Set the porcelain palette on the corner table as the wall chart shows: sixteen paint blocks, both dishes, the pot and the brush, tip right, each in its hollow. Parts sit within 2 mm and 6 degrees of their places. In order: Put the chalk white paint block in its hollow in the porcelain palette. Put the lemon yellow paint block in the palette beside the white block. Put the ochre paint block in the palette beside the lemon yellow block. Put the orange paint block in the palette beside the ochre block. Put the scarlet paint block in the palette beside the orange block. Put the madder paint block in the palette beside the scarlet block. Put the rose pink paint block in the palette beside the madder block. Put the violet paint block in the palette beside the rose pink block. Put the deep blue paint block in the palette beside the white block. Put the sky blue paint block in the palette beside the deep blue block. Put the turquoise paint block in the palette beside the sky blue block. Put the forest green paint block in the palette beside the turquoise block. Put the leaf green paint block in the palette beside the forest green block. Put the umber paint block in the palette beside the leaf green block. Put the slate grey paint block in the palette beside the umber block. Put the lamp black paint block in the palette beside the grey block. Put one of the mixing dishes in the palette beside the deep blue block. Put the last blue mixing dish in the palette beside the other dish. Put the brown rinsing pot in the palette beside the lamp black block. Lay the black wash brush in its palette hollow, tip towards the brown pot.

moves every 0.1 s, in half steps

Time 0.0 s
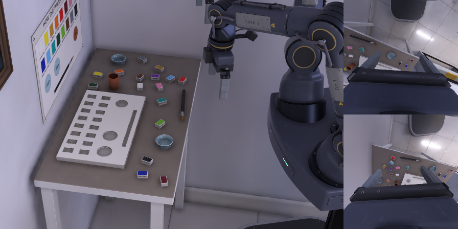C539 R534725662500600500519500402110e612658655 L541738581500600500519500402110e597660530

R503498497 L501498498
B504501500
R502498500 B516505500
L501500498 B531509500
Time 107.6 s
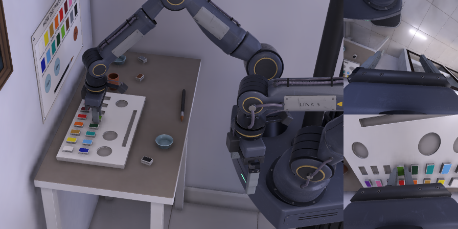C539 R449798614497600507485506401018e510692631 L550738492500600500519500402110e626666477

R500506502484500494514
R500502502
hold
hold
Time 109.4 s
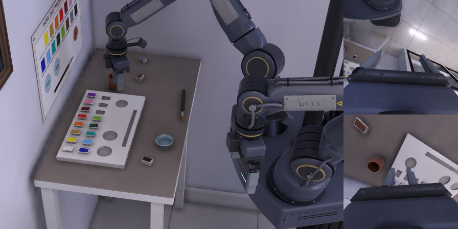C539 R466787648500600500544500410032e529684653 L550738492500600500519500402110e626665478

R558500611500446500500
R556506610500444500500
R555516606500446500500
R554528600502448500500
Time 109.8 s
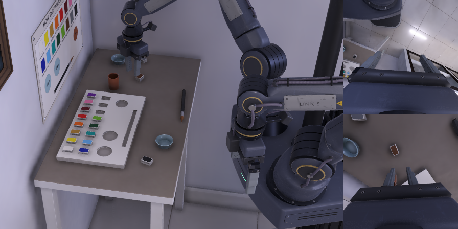C539 R478789671500600499575500434032e539684662 L550738492500600500519500402110e626665478

R541534574502454500500
R524536546500460500500
R511526518500474500500
R505516505500486500500
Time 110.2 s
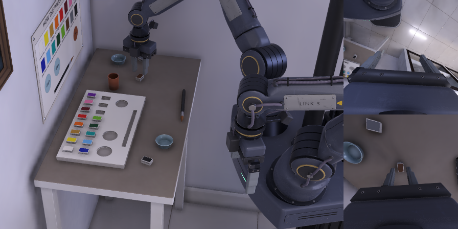C539 R482796679500600499589499454032e542688668 L550738492500600500519500402110e626665478

hold
R502500500
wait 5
R501498498
hold
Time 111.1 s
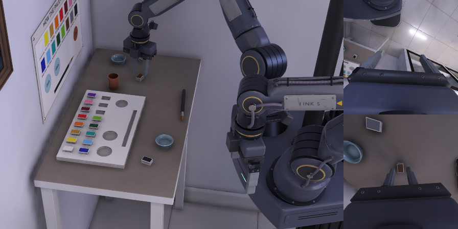C539 R482796679500600499589499455032e542688668 L550738492500600500519500402110e626665478

hold
hold
R502512500e500510508
R502524500e497518511
R502526500
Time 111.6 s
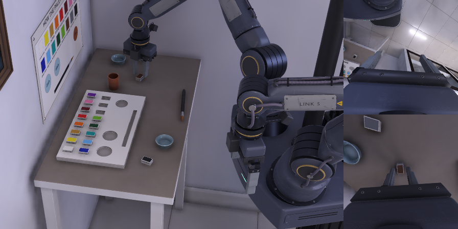C539 R482799679500600499589499455032e541690670 L550738492500600500519500402110e626665478

R500514498500500500468
R501504498
R502500500
hold
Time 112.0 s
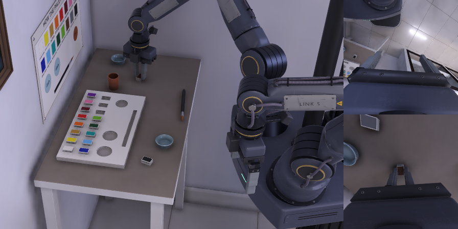C539 R482801679500600499589499455018e541691670 L550738492500600500519500402110e626666478

hold
hold
R501496498
R501486498
R499474494500502502500
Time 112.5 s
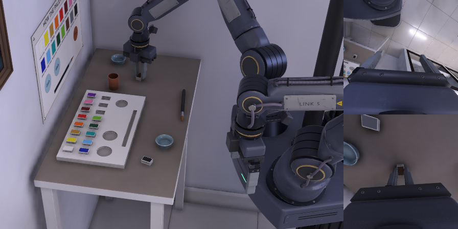C539 R482800679500600499589499455018e541691670 L550738492500600500519500402110e626666478

R491456480500518500500
R479444458500536500500
R459448428500550500500
R447458404502560500500
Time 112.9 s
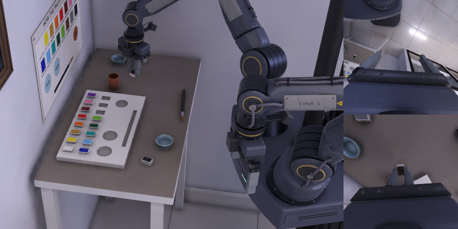C539 R476790668500600500574500432018e540685664 L550738492500600500519500402110e626666478

R441474393504562501500
R438486390507564504500
R437496388508564508500
R437500388508564508500
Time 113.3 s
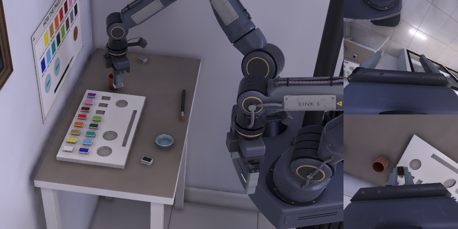C539 R463788645498600505536506407018e529683652 L550738492500600500519500402110e626666478

R437508388509564510500
R441516393509562510500e437522429
R458526420507556511500
R475530449507548511500
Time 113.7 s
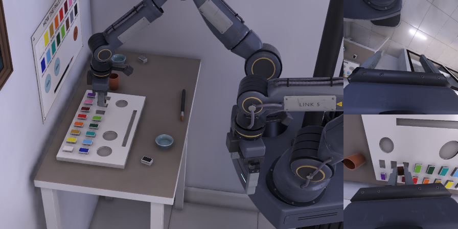C539 R452792626495599513495513401018e516687638 L550738492500600500519500402110e626666477

R489522480506530509500
R498514492503514505500
hold
R502502501
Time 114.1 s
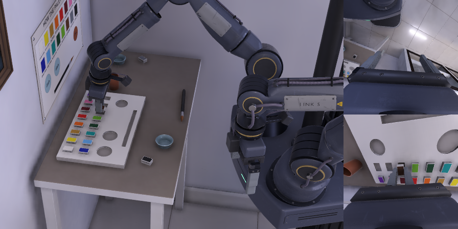C539 R451795624493599516485514402018e514688633 L550738492500600500519500402110e626666477

hold
R500498500500502500500
R502498500
hold
hold
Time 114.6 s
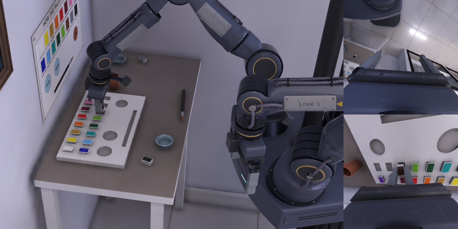C539 R451795624493599516484515402018e514688633 L550738492500600500519500402110e626666477

hold
hold
R502500501
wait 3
R500506500500500500504
R498512500
R501512498
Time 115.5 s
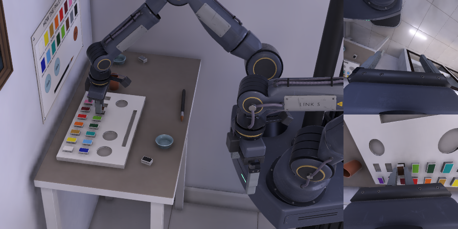C539 R450796624494599516484515402018e513689633 L550738492500600500519500402110e626666477

R505504495498500500500
R505502495489500497500
R504502499480500493500
R500506502477500489500
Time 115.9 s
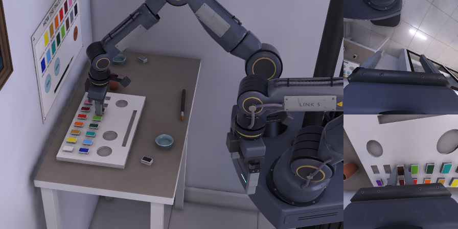C539 R451798624496600509484508402018e513691636 L550738492500600500519500402110e626666477

R500508502481500490514
R500504500489500497500
R500500500496500499500
hold
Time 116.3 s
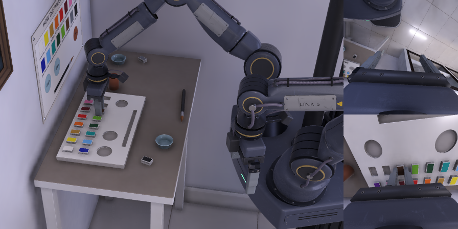C539 R451799624500600499484499401018e512694640 L550738492500600500519500402110e626666477

hold
R502498501
hold
hold
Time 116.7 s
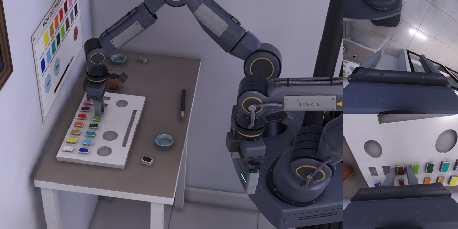C539 R451799624500600500484500401032e512694640 L550738492500600500519500402110e626666477

hold
R502486500
R503472503
R510456522500506500500
R520450549500514500500
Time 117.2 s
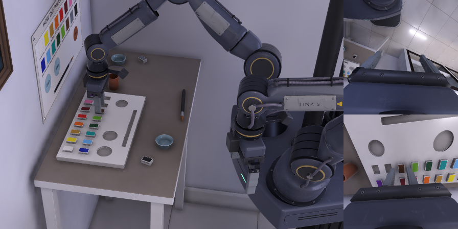C539 R451794626500600500483500401032e514692641 L550738492500600500519500402110e626666477

R535454582500520500500
R543466607500522500500
R549480622500524500500
R548490620500522500500
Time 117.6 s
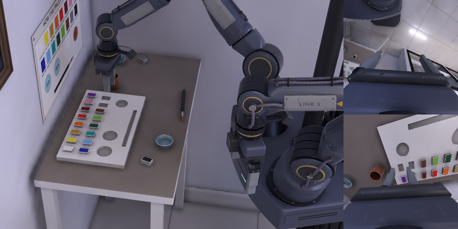C539 R459787645500600500468500405032e524685648 L550738492500600500519500402110e626666477

R551496623500524500500
R549498624500524500500e538500544
R549500624502524500500e535504543
R549498622504524499500
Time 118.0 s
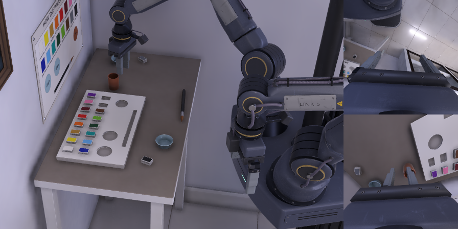C539 R469787671500600500453500412032e532684657 L550738492500600500519500402110e626666478

R548500620504524499500
R548504620504524501500
R551516621504524501500
R549526614504524499500
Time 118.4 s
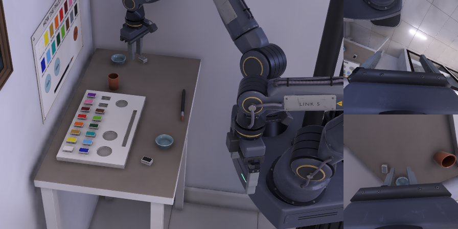C539 R479788697500600502438502422032e537687664 L550738492500600500519500402110e626666478

R534534580502520500500
R520536549502516501500
R509528520504510501500
R504514507
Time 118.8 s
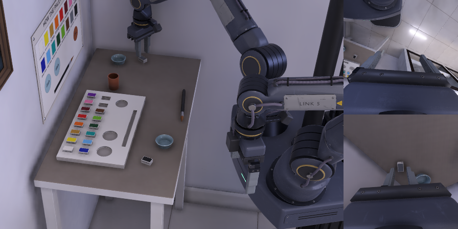C539 R483795709501600504429503429032e536693668 L550738492500600500519500402110e626666478

R502506500502502500500
hold
hold
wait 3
R501496498
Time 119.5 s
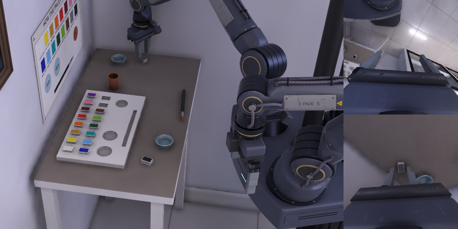C539 R483796709501600505429504430032e536694668 L550738492500600500519500402110e626666478

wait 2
R501498498
hold
R501500498
R501512498
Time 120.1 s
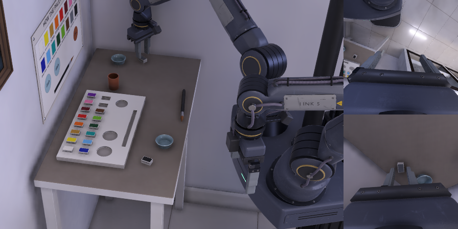C539 R483796709501600505429504430032e536694668 L550738492500600500519500402110e626666478

R501524498
R502526500
R502516500500500500468
hold
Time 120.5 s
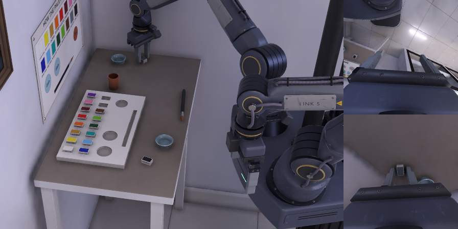C539 R483801709501600504429504430032e534696669 L550738492500600500519500402110e626666478

hold
hold
hold
hold
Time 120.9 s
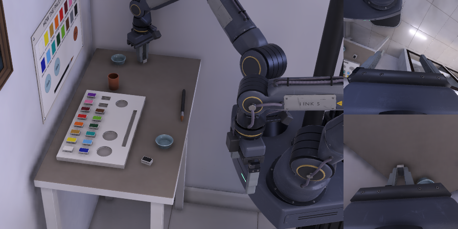C539 R483801709501600504429504430018e534696669 L550738492500600500519500402110e626666478

R502496500
R502486500
R501472498
R495454481500494500500
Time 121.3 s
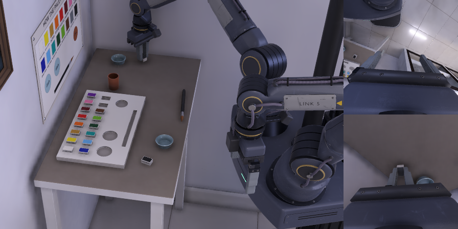C539 R483799709501600505429504430018e535695669 L550738492500600500519500402110e626666478

R486444460498486500500
R473442431498480500500
R465452410498478499500
R457466393498476499500e494472468
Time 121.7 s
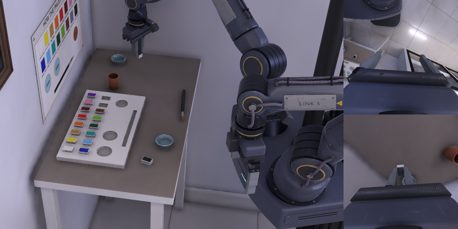C539 R478788696501600504438503422018e536687663 L550738492500600500519500402110e626666478

R457478391498476499500
R456488389498476500500
R457494391498476500500
R457498391502476501500
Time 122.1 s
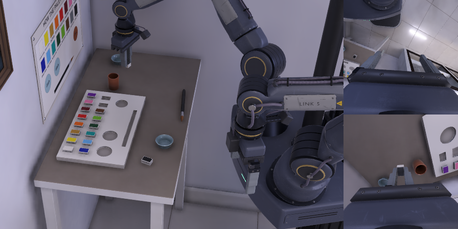C539 R469785674500600503452502412018e532684656 L550738492500600500519500402110e626665478

R456500389505476505500
R456500389508476506500
R457504393510478506500
R457514393510476506500
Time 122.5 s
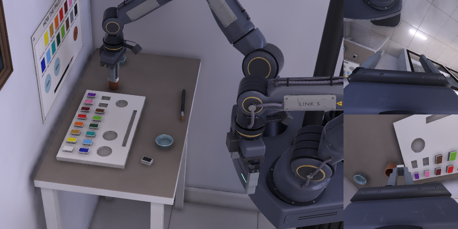C539 R459786651497600508467506406018e526683648 L550738492500600500519500402110e626665478

R458526397510476506500
R471534423510480506500e460520464
R482534453509484504500
R493526479507488504500
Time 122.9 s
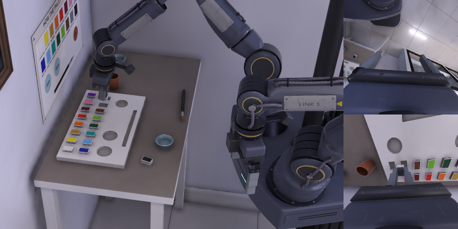C539 R452792635492599514481512403018e518686640 L550738492500600500519500402110e626666477

R499516494505494503500
R502506501
hold
R502498500
hold
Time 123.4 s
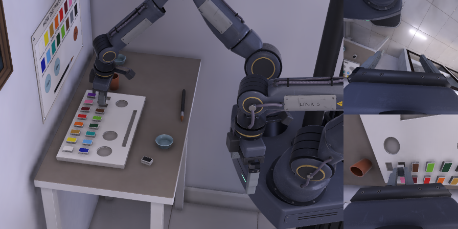C539 R452795634490598516484514402018e517687638 L550738492500600500519500402110e626666478

R502500500502500500504
R502506500
R502512500500500500500
R503512497
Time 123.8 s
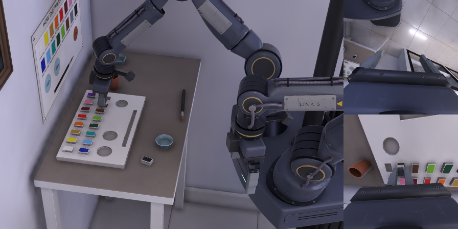C539 R452797634491598516484515402018e516688638 L550738492500600500519500402110e626665478

R507506494496500499500
R507502494489500497500
R503502497480500493500
R500506500477500491500
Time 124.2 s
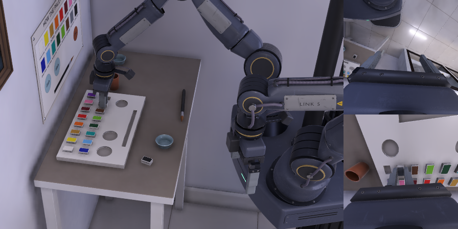C539 R453797634494600507484506401018e516689641 L550738492500600500519500402110e626665477

R500508500480500493514
R500506500488500495500
hold
hold
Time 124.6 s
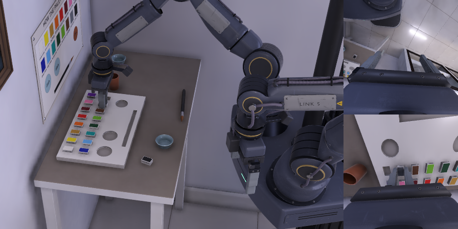C539 R453799634498600500484500401021e516693645 L550738492500600500519500402110e626665478

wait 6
R502498501
hold
hold
hold
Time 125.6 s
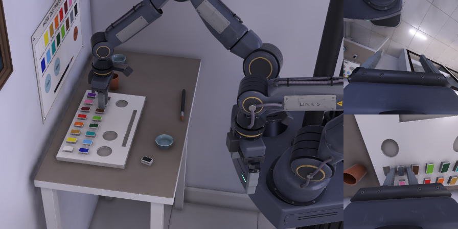C539 R453799634497600500484500401032e516693645 L550738492500600500519500402110e626665477

R502488500
R503474497
R514464480500504500500
R528466456500506500500
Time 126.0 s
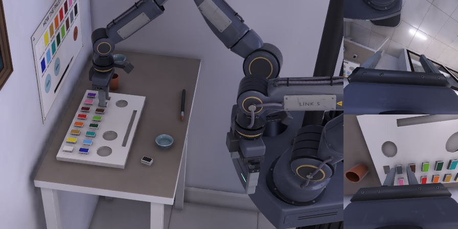C539 R454794631497600500483500402032e518690645 L550738492500600500519500402110e626665477

R543478425500510500500
R559488403500512498500
R566496393500512498500e511470460
R568496391500512498500
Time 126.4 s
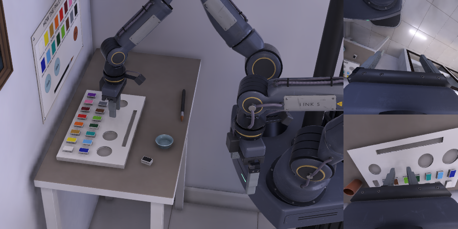C539 R466792612498600500475500403032e521682637 L550738492500600500519500402110e626666478

R566498393500512498500
R566498391498512499500
R564500393498512499500
R564498393500512498500
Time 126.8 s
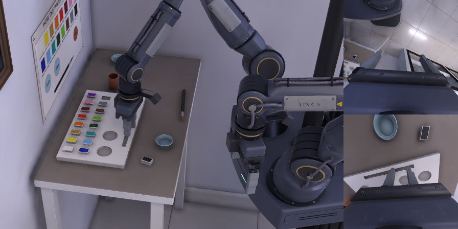C539 R479792589499600500466500406032e522677627 L550738492500600500519500402110e626666477

R565502395500512498500
R563506398500512498500e493494438
R550512420500510498500e489502449
R534518446498508500500
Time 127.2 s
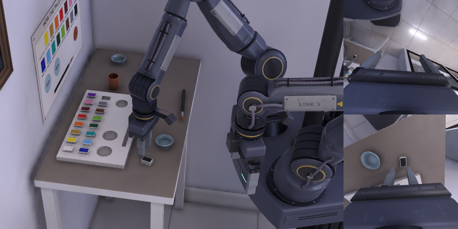C539 R490793571500600500459500409032e521676614 L550738492500600500519500402110e626665478

R516518473498506500500
R508512492
hold
hold
